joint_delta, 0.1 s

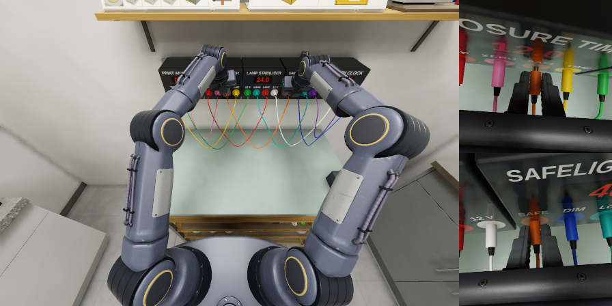R joints -1 36 4 55 -26 49 6, 717 -270 377, 67 0 -75, -1 -100 0, 12. L joints -24 55 -2 32 -19 66 25, 716 14 377, 54 -17 -82, 0 -98 20, 13. Torso joints 570. Base. Head 0 50. Camera 43 0 740, 65 0 -76, 0 -100 0

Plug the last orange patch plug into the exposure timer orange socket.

R501509500491499487499488 L503512500483498486497487 B501500500
